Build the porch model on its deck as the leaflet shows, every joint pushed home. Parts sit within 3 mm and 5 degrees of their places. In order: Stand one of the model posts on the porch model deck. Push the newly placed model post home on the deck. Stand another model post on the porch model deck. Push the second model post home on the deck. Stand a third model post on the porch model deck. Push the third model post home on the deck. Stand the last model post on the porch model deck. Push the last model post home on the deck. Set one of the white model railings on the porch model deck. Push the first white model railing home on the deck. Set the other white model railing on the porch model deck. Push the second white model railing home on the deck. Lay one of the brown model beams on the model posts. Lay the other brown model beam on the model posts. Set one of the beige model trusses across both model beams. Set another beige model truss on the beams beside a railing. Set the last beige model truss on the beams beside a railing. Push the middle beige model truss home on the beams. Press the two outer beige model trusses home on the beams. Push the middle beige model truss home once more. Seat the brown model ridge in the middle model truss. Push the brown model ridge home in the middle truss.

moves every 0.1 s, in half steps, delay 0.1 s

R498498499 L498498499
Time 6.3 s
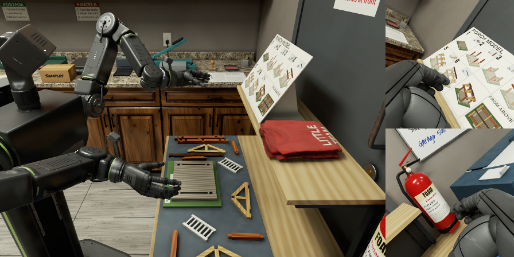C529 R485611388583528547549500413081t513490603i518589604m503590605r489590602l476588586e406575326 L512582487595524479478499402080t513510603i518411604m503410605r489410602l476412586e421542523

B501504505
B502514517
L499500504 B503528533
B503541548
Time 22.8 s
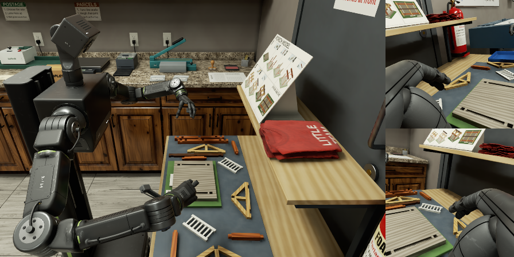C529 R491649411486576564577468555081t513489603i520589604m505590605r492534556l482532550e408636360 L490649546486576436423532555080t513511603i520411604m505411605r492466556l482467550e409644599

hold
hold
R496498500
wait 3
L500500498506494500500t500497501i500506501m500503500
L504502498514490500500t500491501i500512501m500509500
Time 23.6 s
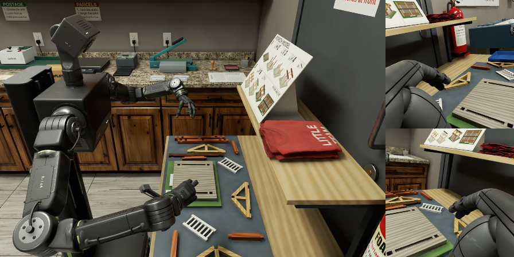C529 R491649411486576564577468555081t513489603i520589604m505590605r492534556l482532550e408636360 L490649546486576436423532555080t513511603i520411604m505411605r492466556l482467550e409644599

L516508496522482500500t500488501i500514501m500512500
L530512494528478500500t500488500i500512500m500512500
L544518492534474500500t500489500i500511500m500512500
L556526490536472500500t500488500i500511500m500512500
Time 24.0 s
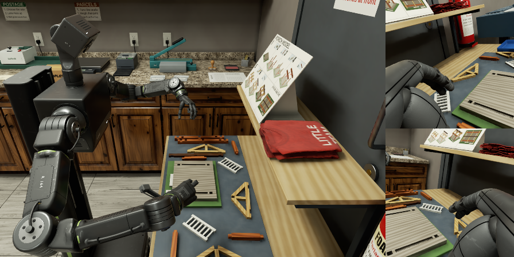C529 R491649411486576563577468555081t513489603i520589604m505590605r492534556l482532550e408636360 L494651545491583446417524550059t513497604i520427606m505424605r492466556l482467550e411640601

L568532488536472500500t500493500i500505500m500512500
L580538488536472500500t500495500i500505500m500505500
L590544486536472500500t500496500m500504500
L598548484536472500500
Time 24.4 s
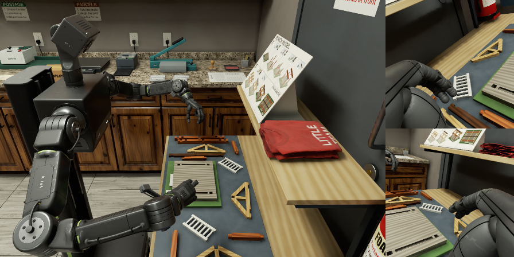C529 R491649411486576563577468555081t513489603i520589604m505590605r492534556l482532550e408636360 L506657544498593464410514541040t513488605i520436606m505435605r492466556l482467550e422640597

L602550482536470498500t500496500
L606552482536470498500t500492499i500504499m500504499r500500499
L606556483538472498500t500499500i501500500m500501500r500499500
L606558483538472500500i500499500r500499500
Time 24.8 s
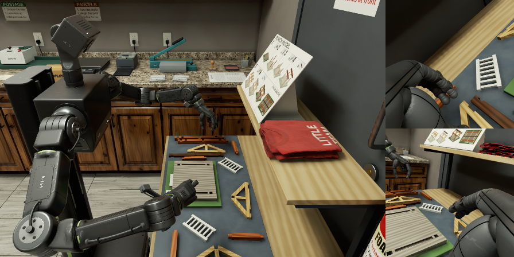C529 R491649411486576563577468555081t513489603i520589604m505590605r492534556l482532550e408636360 L524667542502599483404506527031t513482604i520439605m505439605r492466555l482467550e438644585

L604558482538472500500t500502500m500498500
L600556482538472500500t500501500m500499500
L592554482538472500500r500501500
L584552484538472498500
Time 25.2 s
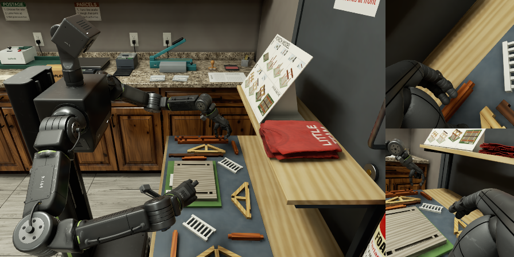C529 R491649411486576563577468555081t513489603i520589604m505590605r492534556l482532550e408636360 L540676540502600503401501514034t513484604i520437605m505437605r492466555l482467550e449644574

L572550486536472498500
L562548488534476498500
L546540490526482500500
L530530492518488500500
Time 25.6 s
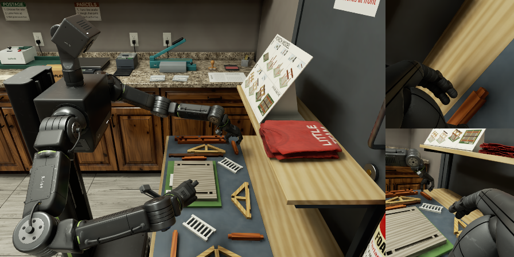C529 R491649411486576563577468555081t513489603i520589604m505590605r492534556l482532550e408636360 L554684539499597523400500498034t513484604i520437605m505437605r492467555l482467550e461641556

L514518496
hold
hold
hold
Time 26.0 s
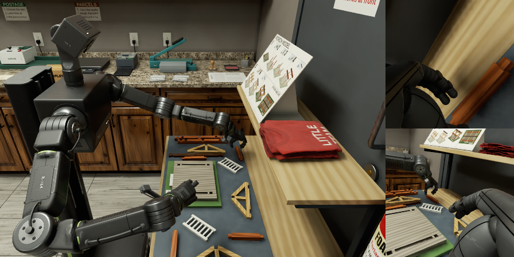C529 R491649411486576564577468555081t513489603i520589604m505590605r492534556l482532550e408636360 L558688538497595531400500492034t513484604i520437605m505437605r492467555l482467550e464638547

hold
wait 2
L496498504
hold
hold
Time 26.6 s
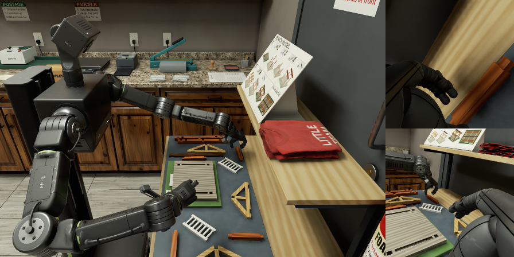C529 R491649411486576564577468555081t513489603i520589604m505590605r492534556l482532550e408636360 L558689538498595531400500492034t513484604i520437605m505437605r492467555l482467550e464639547

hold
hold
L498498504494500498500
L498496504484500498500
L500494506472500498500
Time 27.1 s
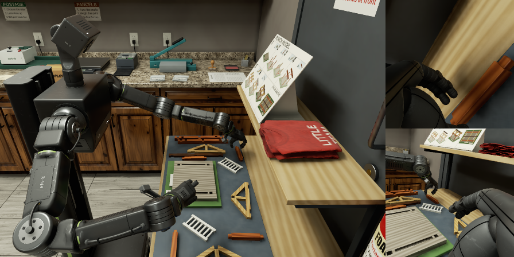C529 R491649411486576564577468555081t513489603i520589604m505590605r492534556l482532550e408636360 L558688538498595530400500492034t513484604i520437605m505437605r492467555l482467550e464639547

L500490506464500498500
L502488504458500496500
L502488504456500496500
L504490504456500496500
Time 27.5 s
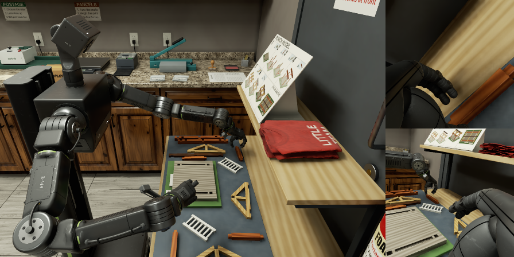C529 R491649411486576564577468555081t513489603i520589604m505590605r492534556l482532550e408636360 L559687538500600509400500492034t513484604i520437605m505437605r492467555l482467550e462640552

L504494506456500496500
L504498506458500496500
L504504504458500496500
L502510502466500498500
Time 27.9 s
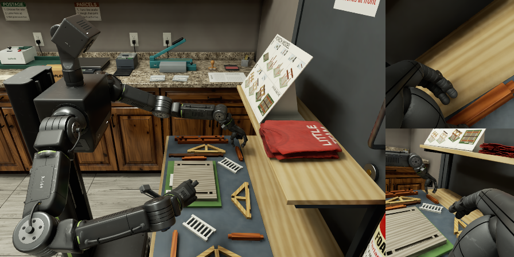C529 R491649411486576564577468555081t513489603i520589604m505590605r492534556l482532550e408636360 L560687538502599483400500492034t513484604i520437605m505437605r492467555l482467550e461640555

L500514502476500498500
hold
L498504502494500498500
hold
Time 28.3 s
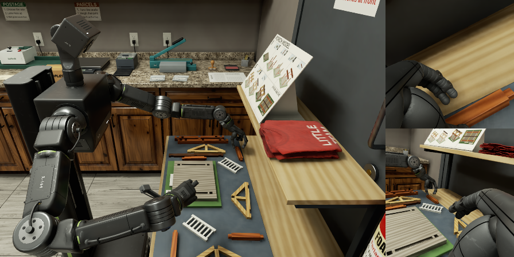C529 R491649411486576564577468555081t513489603i520589604m505590605r492534556l482532550e408636360 L561688537503595470400500492034t513484604i520437605m505437605r492467555l482467550e461641554

hold
hold
L496506500
L496516500500502502500
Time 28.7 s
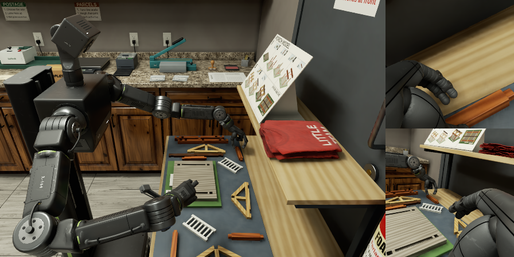C529 R491649411486576564577468555081t513489603i520589604m505590605r492534556l482532550e408636360 L561689538503595469400501492034t513484604i520437605m505437605r492467555l482467550e461641554

L498526498
L498532498
L498530498
L496524500
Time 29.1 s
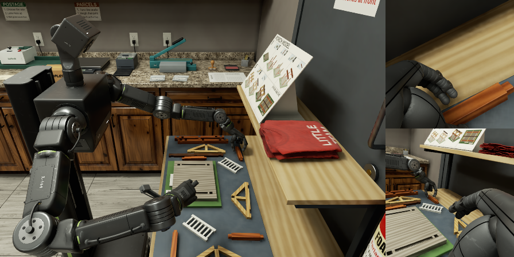C529 R491649411486576564577468555081t513489603i520589604m505590605r492534556l482532550e408636360 L561694537502595469400500493034t513484604i520437605m505437605r492467555l482467550e463640551

hold
hold
hold
hold
Lt501494500i498506500m498499500
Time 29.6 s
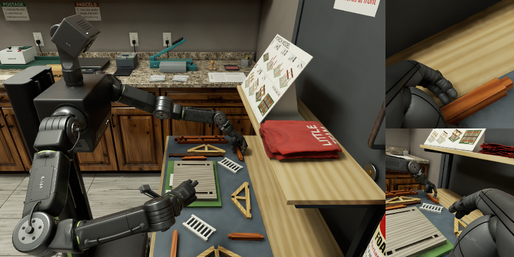C529 R491649411486576564577468555081t513489603i520589604m505590605r492534556l482532550e408636360 L561695537502595469400500493034t513484604i520437605m505438605r492467555l482467550e463640550

Lt501488500i499507501m498506500
L496502502i499507501m497508502
Li499508500
Li499508499
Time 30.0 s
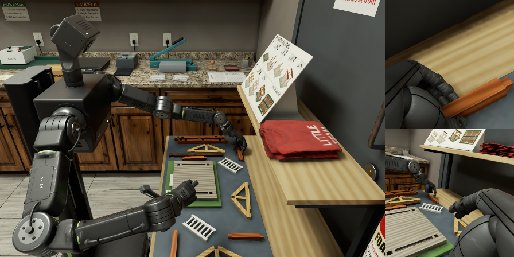C529 R491649411486576564577468555081t513489603i520589604m505590605r492534556l482532550e408636360 L561695537503595469400501493017t514474605i518445606m503443606r492467555l482467550e463639550

Lt500497500i499509498m500503500
Lt500495500i500511498
Lt500492499
Lt501489498i500508498
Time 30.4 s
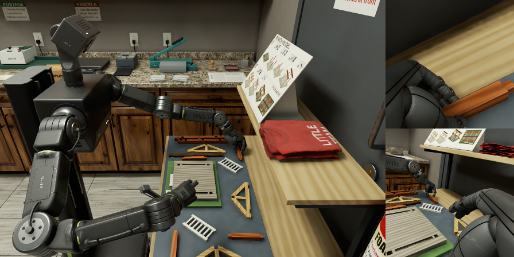C529 R491649411486576564577468555081t513489603i520589604m505590605r492534556l482532550e408636360 L561695537503595469400501493016t513475606i518449606m503444606r492467555l482467550e463639550

Lt501486496
Lt501485495i499508497
hold
hold
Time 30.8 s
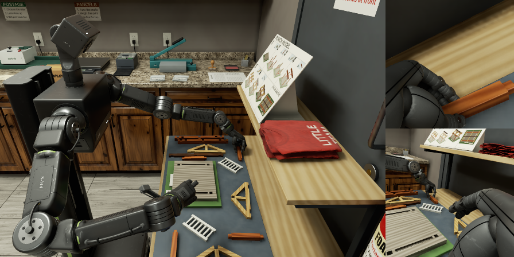C529 R491649411486576564577468555081t513489603i520589604m505590605r492534556l482532550e408636360 L561695537503595469400500493014t513472605i518447607m503444606r492467555l482467550e463639550

hold
L494500500
L494492500
L496478500
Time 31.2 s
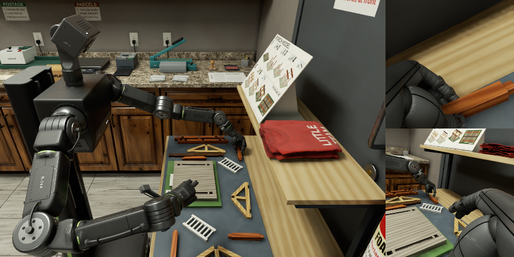C529 R491649411486576564577468555081t513489603i520589604m505590605r492534556l482532550e408636360 L561695537502595470400500493014t513472605i518447607m503444606r492467555l482467550e463640551

L496466502t499500500m500503500
R496498502 L496462502t499499499m499504500
L496466502m499505500
Lt501493498m499505500
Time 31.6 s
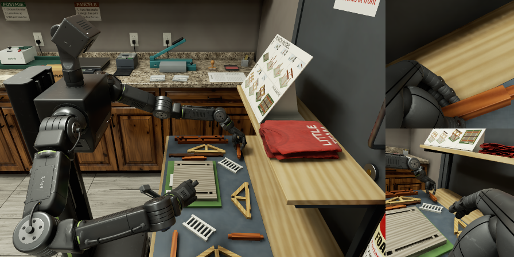C529 R491649411486576564577468555081t513489603i520589604m505590605r492534556l482532550e408636360 L561690537502595469400500493015t511476605i518450606m502446607r492467555l482467550e462640553

Lt502488497m500505500
Lt503483496m500505500
hold
hold
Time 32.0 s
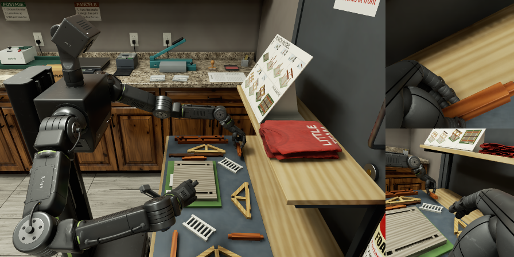C529 R491649411486576564577468555081t513489603i520589604m505590605r492534556l482532550e408636360 L561689537502595469400500493014t512475605i518449606m501447608r492467555l482467550e462640554

Lt500496499
L496494500502502498500t500494498
L494492498506506492500t500491498
L492488496514512486500t501486496m500505499
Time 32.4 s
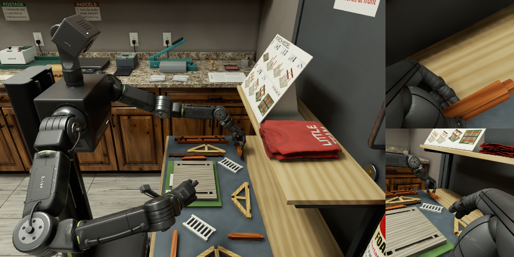C529 R491649411486576564577468555081t513489603i520589604m505590605r492534556l482532550e408636360 L561688537502595470400500494014t512476605i518450606m501448608r492467555l482467550e462640554

L488484494520520478500t502482495m500506499e476522528
L482480488524524474500t502479493e470524534
L478478486526526472500
L474476482528526470500
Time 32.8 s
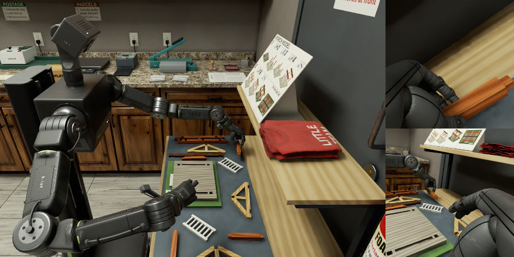C529 R491649411486576564577468555081t513489603i520589604m505590605r492534556l482532550e408635360 L559685536513598483401515508013t513473605i518448606m500448609r492467555l482467550e456645560

L470476478528526470500
L466476476526526470500
L462476474526526472500
L460476470526526472500
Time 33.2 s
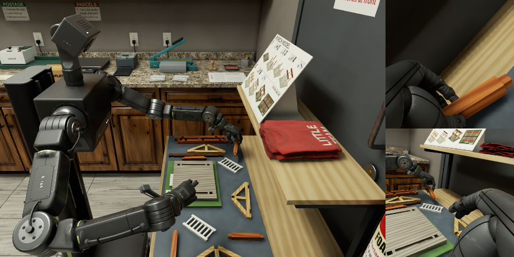C529 R491649411486576564577468555081t513489603i520589604m505590605r492534556l482532550e408635360 L554681532529596496408529526013t513473605i518447607m500448610r492467555l482467550e450650566

L458476468528526472500
L456478468528526472500
L454478466528528472500
L452480466526526470500
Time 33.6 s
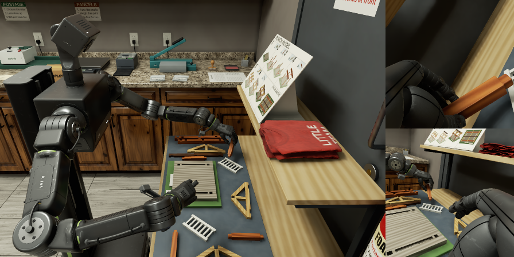C529 R491649411486576564577468555081t513489603i520589604m505590605r492534556l482532550e408635360 L548677527545589506419537546013t513473605i518447607m500448610r492467555l482467550e444653570

L450480464526526470500
L448480464526526470500
L448480464528526472500
L450484464528526472500
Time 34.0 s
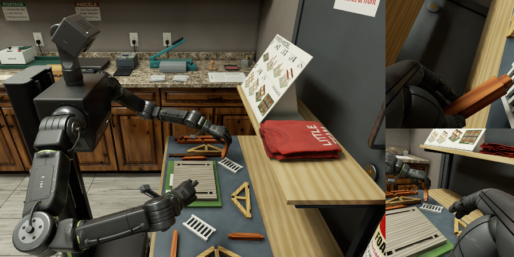C529 R491649411486576564577468555081t513489603i520589604m505590605r492534556l482532550e408635360 L540673521561578512435541563013t513473605i518447607m500448610r492467555l482467550e438655574

L450484464528526472500
L450486466528526470500
L450488466526528470500
L452490468526528472500
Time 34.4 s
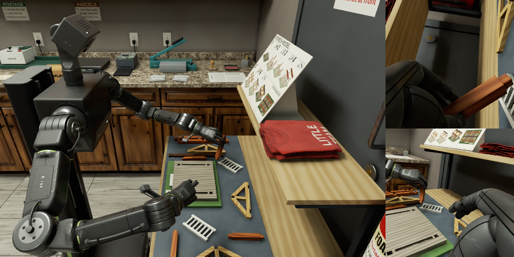C529 R491649411486576564577468555081t513489603i520589604m505590605r492534556l482532550e408635360 L533670515574566514450540577013t513473605i518447607m500448610r492467555l482467550e434656576

L454492470528526472500
L458492470528526470500
L460496472528526470500
L462498476528526470500
